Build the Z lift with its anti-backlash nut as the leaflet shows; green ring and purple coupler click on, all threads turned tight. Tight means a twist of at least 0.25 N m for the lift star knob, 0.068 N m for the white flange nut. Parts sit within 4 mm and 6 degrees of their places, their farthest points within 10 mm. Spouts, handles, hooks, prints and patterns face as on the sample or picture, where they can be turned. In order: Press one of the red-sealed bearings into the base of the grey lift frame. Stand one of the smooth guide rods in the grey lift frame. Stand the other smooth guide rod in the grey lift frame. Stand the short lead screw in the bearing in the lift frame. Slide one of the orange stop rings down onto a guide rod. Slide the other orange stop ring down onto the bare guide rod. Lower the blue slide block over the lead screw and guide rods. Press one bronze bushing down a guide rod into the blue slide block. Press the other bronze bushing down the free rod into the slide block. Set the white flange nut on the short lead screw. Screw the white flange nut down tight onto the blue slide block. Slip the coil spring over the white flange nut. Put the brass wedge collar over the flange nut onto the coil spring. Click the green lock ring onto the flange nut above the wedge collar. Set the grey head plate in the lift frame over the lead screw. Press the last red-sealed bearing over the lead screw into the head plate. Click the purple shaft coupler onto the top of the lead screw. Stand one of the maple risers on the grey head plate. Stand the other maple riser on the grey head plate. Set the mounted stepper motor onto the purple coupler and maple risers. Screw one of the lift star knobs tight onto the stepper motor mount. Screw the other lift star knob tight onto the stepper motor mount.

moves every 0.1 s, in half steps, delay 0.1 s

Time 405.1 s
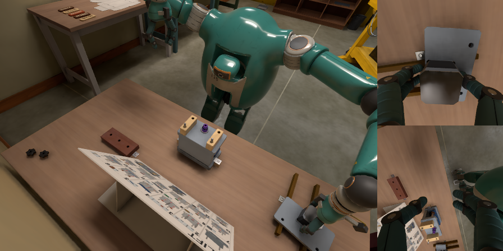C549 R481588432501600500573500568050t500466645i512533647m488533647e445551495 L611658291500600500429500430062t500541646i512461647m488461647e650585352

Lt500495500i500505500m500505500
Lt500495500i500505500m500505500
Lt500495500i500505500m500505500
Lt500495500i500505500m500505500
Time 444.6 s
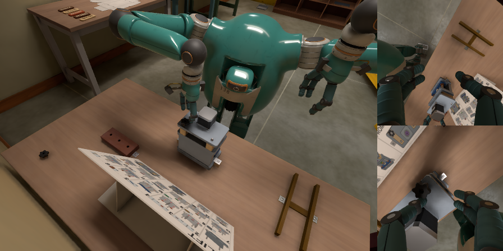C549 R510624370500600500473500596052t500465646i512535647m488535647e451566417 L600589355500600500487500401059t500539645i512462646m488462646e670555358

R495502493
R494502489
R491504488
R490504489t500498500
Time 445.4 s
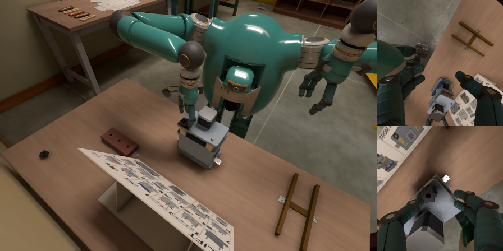C549 R508624366500600500473500596057t500461646i512535647m488535647e452567416 L600589355500600500487500401059t500539645i512462646m488462646e670555358

R487500494
R487500494t500503499
R488500496t500504500
R487500499t500504500
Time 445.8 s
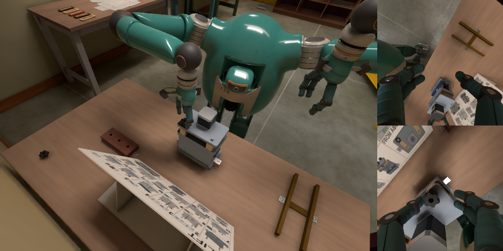C549 R506624364500600500473500596056t500461645i512535647m488535647e451567416 L600589355500600500487500401059t500539645i512462646m488462646e670555358

R487500500t500504500
R488500502t500505500
R488500502
R487500505t500506499
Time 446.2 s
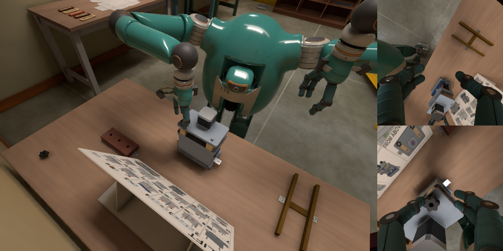C549 R503624364500600500473500596055t500462646i512535647m488535647e450568418 L600589355500600500487500401059t500539645i512462646m488462646e670555358

R488500507
R490500508
R493500509
R493500511
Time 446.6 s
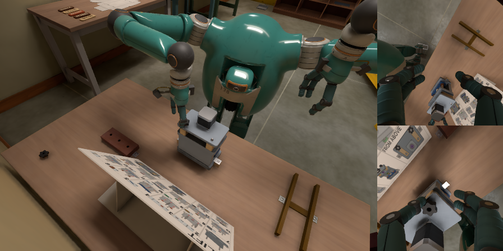C549 R501624365500600500474500596054t500464645i512535647m488535647e449568420 L600589355500600500487500401059t500539645i512462646m488462646e670555358

R494500513
R495500515t500504500
R497500514
R499500513
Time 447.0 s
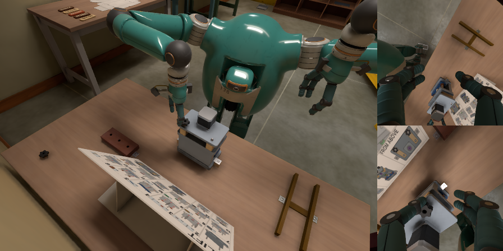C549 R499624367500600500474500596053t500465645i512535647m488535647e448568422 L600589355500600500487500401059t500539645i512462646m488462646e670555358

R500500513
R500500513
R500500513t500501500
R502500512
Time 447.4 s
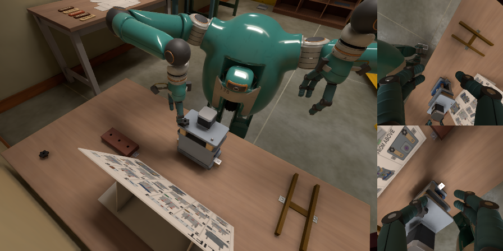C549 R499624370500600500474500596051t500467645i512535647m488535647e447567424 L600589355500600500487500401059t500539645i512462646m488462646e670555358

R504500511t500499500
R506500511e500492504
R506500511t500498500
R508500510t500498500
